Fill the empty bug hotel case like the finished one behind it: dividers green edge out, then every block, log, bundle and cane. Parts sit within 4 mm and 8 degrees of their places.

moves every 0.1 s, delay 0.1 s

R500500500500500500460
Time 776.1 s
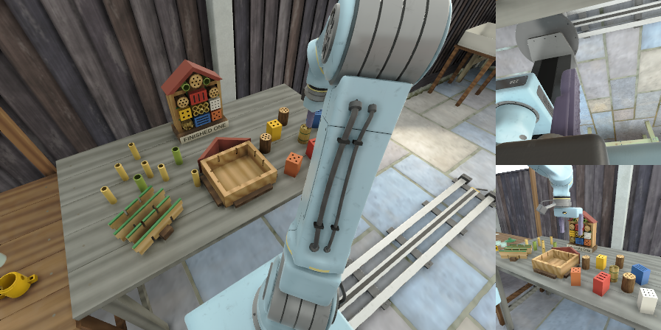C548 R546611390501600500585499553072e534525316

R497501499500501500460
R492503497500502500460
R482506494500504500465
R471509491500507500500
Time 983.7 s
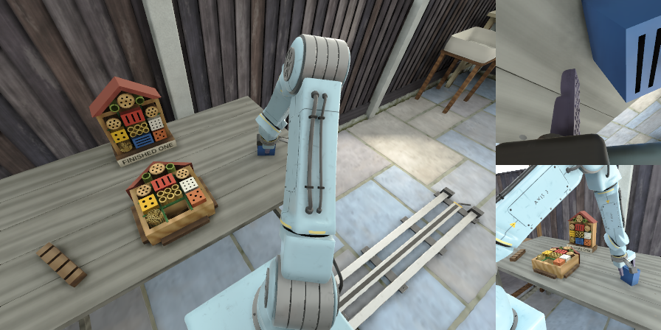C548 R518665418500595532500468595069e530551355

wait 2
R500500496499500500500
R500500492498500500500
R500500491498500500500
R500501492498500500500
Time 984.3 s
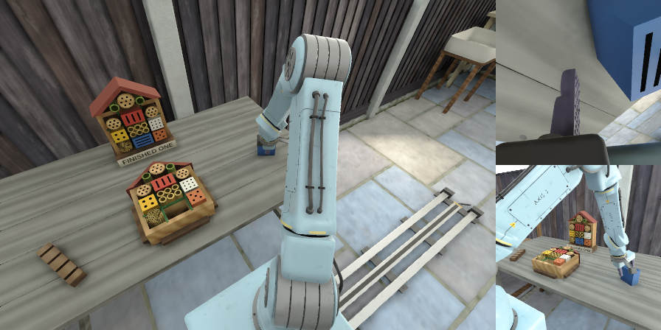C548 R518666416500595531500469595069e531551354

R499500493498500500500
R500498495
R500494497
R500489499
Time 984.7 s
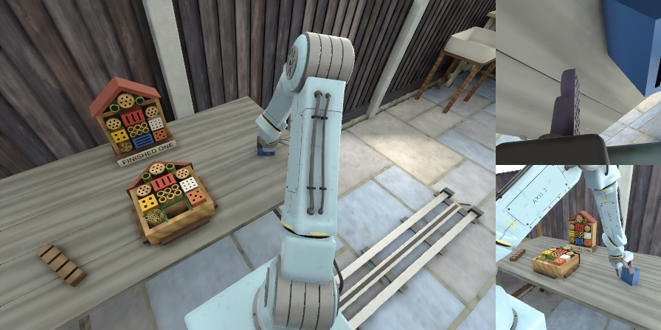C548 R518665413501596529500471596069e532549352

R500486500
R500486500
R500489500
R499492500
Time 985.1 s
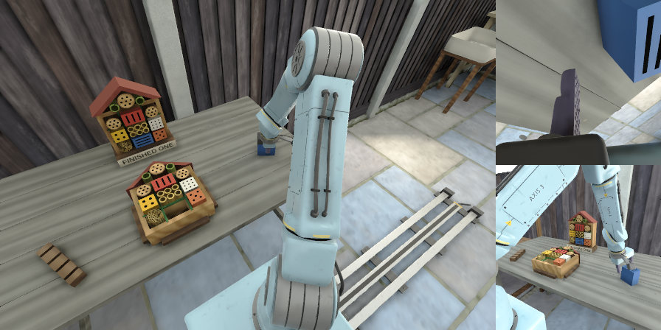C548 R518660413501596529500471596069e533547350

hold
hold
hold
R501499503498500500496
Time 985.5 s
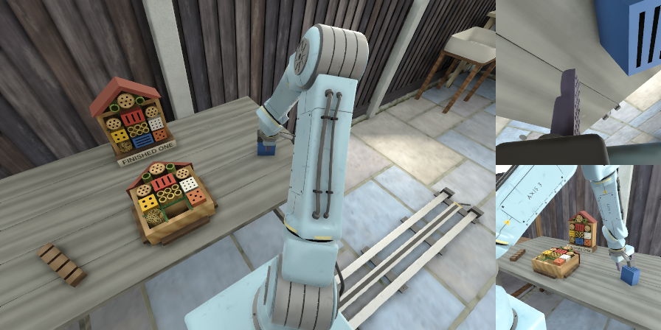C548 R518658413501596529500471596069e534546349

R503498507495500500500
R506498514490499500500
R507497519486499501500
R508496520486499501500
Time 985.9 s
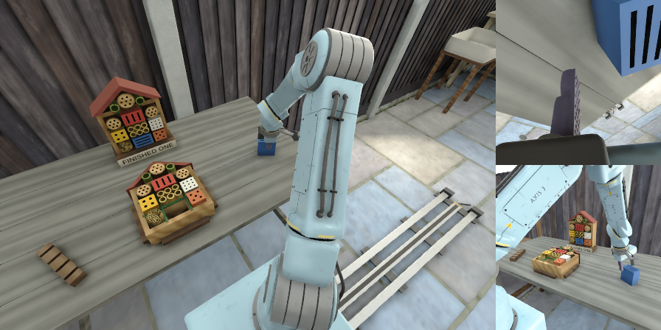C548 R519657417501598521499479598065e539549352

R507495518487499501500
R504497512491500500500
R502498507495500500500
R501499503
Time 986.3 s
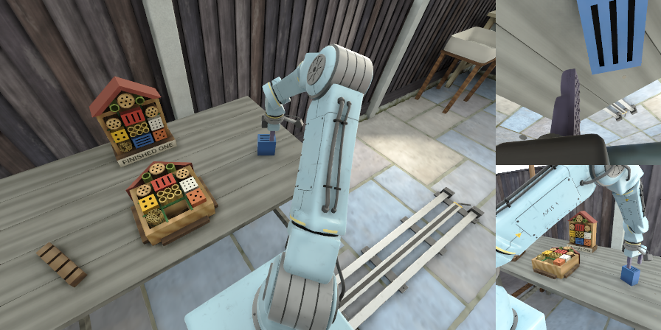C548 R522655424500600502499498600065e543559359

R501500501499500500500
hold
hold
R496503500
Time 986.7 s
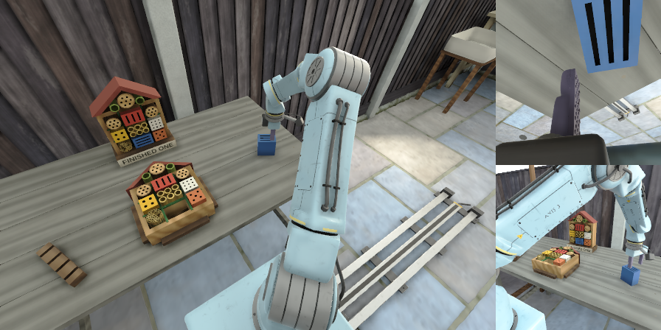C548 R523655425500600500498500600065e543559359

R493506501
R491512502
R491515502
R494514503
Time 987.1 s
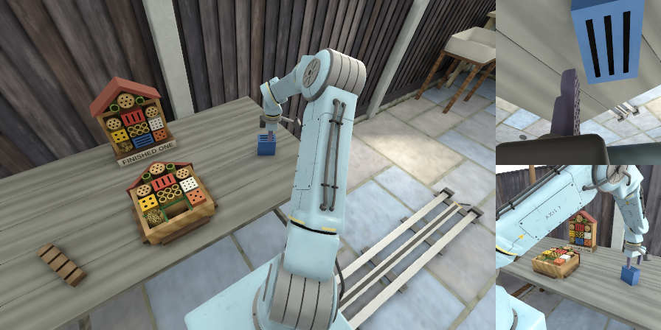C548 R520658425500600500498500600065e542561361

R497509503
hold
R500501500
R500501500501500500472
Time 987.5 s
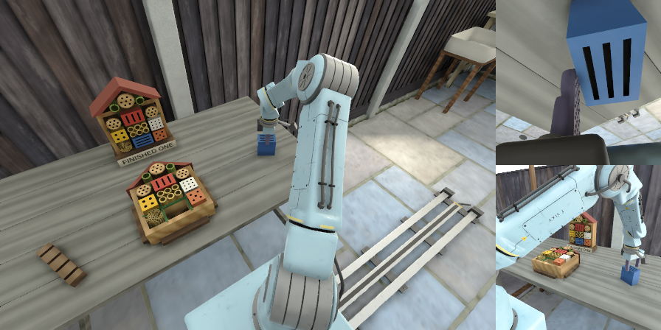C548 R518662426500600500498500600065e540564363

hold
hold
hold
hold
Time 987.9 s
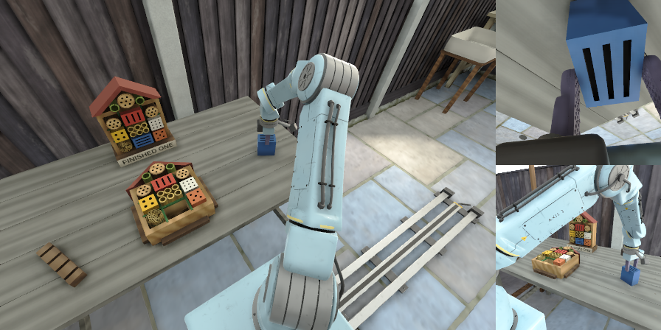C548 R518663426500600501498499600048e540564363

hold
hold
hold
R500494500
R500487500
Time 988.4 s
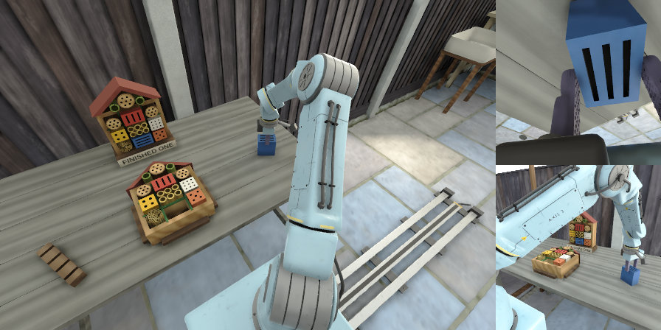C548 R518662426500600501498499600047e540563362

R500476500
R500467500
R499460499
R497460498500499500500
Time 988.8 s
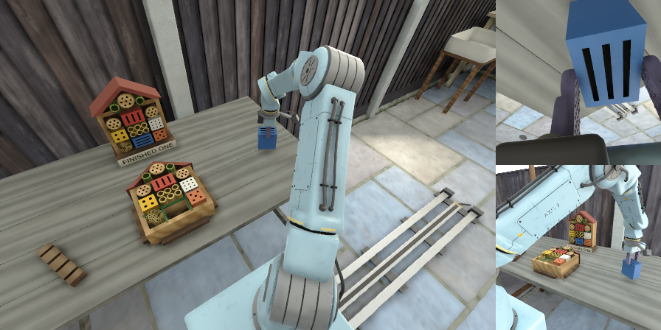C548 R518648426500600501498499600047e540556358

R492468491499498500500
R485478483499497500500e497483486
R475489472500494500500
R468496464500493500500
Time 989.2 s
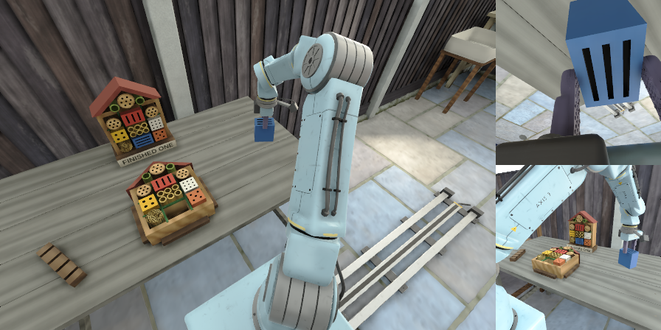C548 R513638421500600501495499600047e539551353

R462499459500492500500
R461499457500491500500
R460499455500491500500
R460499455500492500500
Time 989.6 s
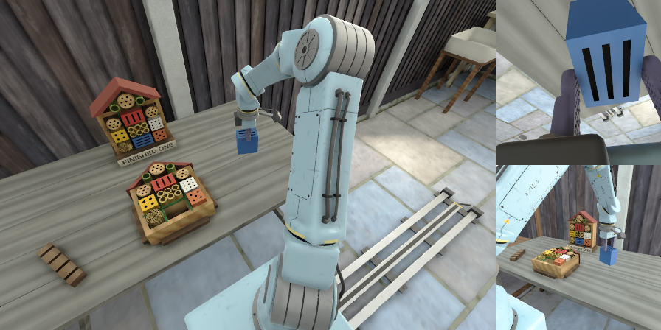C548 R495638400500600501480499598047e531540342

R459499455499492500500
R460498456499491500500
R461499456500491500500
R460499456500492500500e483492487
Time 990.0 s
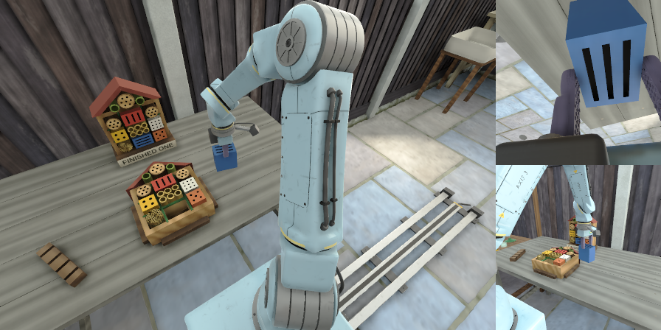C548 R479637382500600500469500595047e524536337

R460499456500492500500
R460499456500491501500
R461498457500491501500
R463499459500492500500
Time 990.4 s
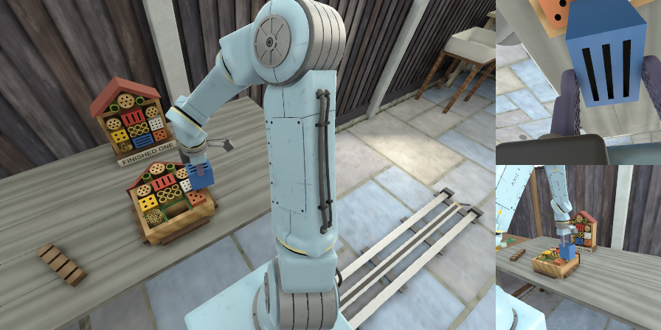C548 R461637362499600500456499590047e516532331

R468500464500493500500
R473501470500494500500
R481507479499496500500
R488513487499498500500
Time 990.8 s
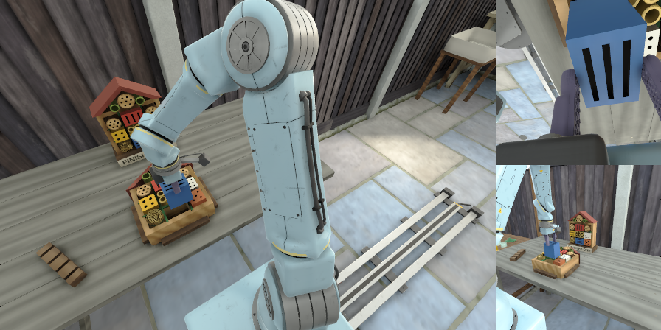C548 R448637348500600501447499585047e507531327

R495514494500499500500
R499510498
R500505500
hold
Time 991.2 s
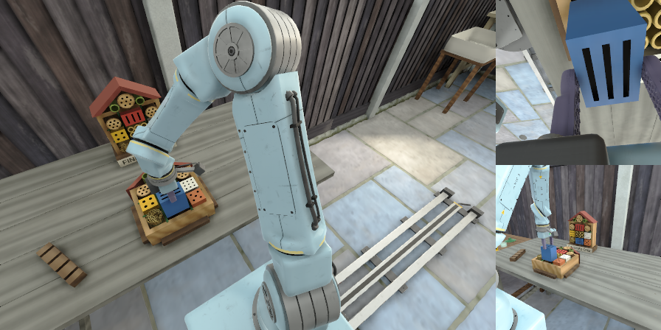C548 R446643345500600500446500584047e502534329

hold
R500503500
R500507500501500501500
R500509500
R500511500
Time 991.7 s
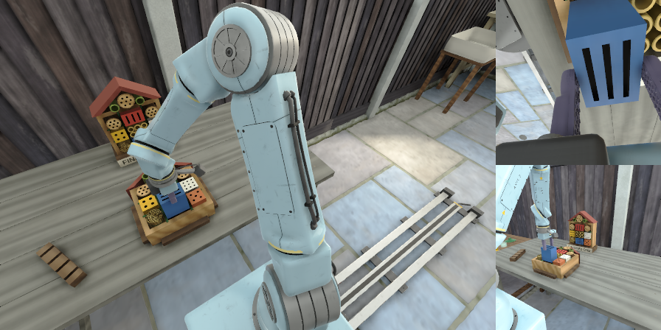C548 R446645345499600501446499584047e501535331

R500515501
R500519500
R500521500
R500520500
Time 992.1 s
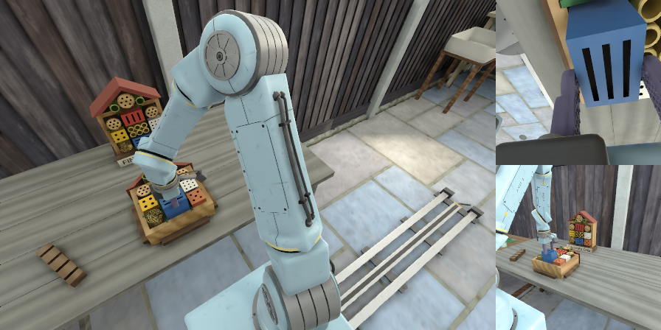C548 R446652345499600501446499584047e497538334

R500515500
R501509500
R500504500
R500502500500500500510
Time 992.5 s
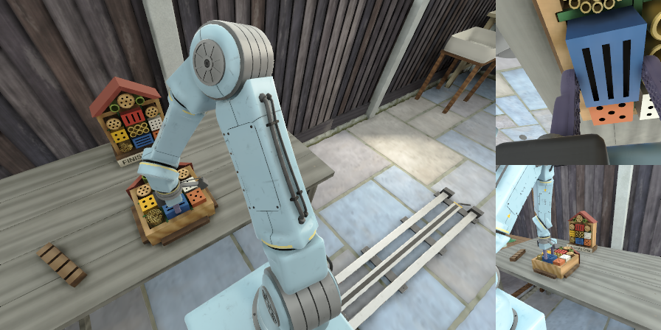C548 R446658345499600501446499584047e494540336

R500501500500500500505
R500501500
hold
hold
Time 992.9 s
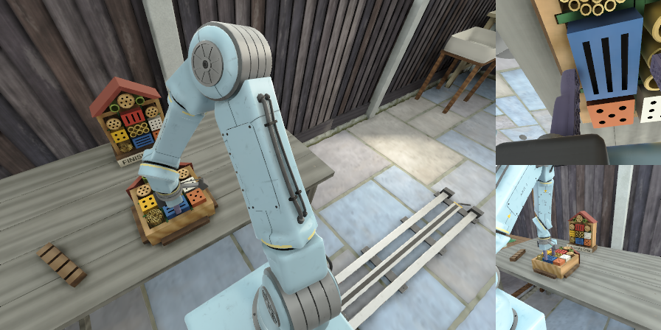C548 R446659345499600501446499584052e493541336

hold
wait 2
R501494499
R502487498500500500520
R504476497
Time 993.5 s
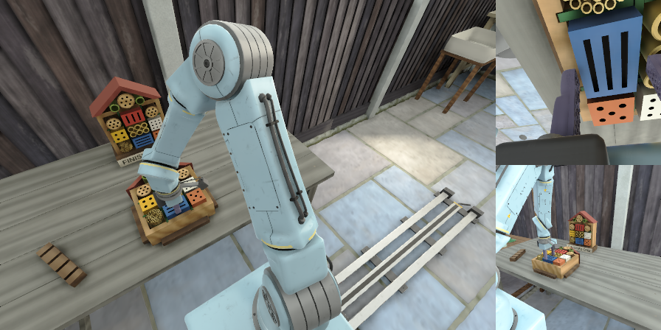C548 R446657345499600501446499584052e494540336

R506466494
R510458490
R513455487e531476469
R513460488499500500500
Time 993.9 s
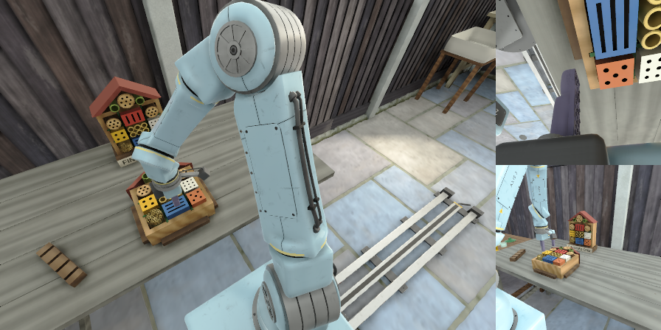C548 R450641341499600501446498584072e503532327

R510468491
R506479494
R504488497
R502495499
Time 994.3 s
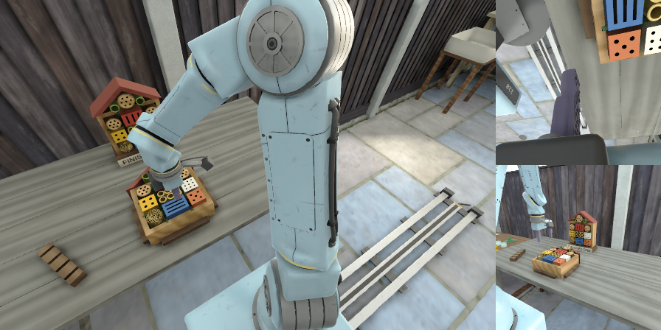C548 R454629338499600501446499584072e512525315

hold
hold
hold
hold
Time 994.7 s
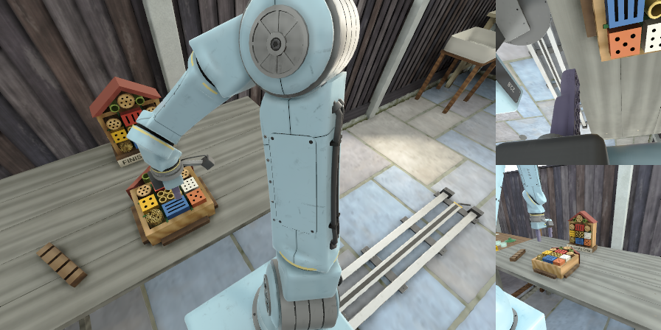C548 R454628338499600500446499584072e513525314

hold
hold
hold
hold
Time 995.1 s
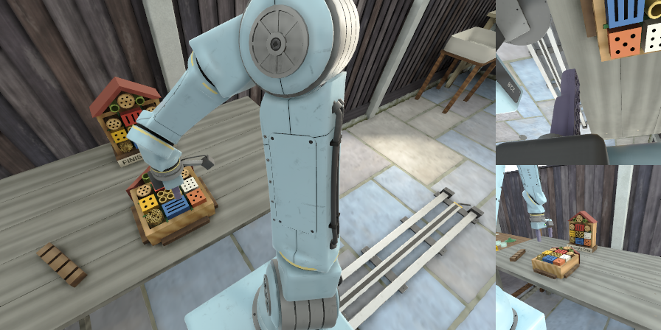C548 R454628338499600500446499584072e513525314

done
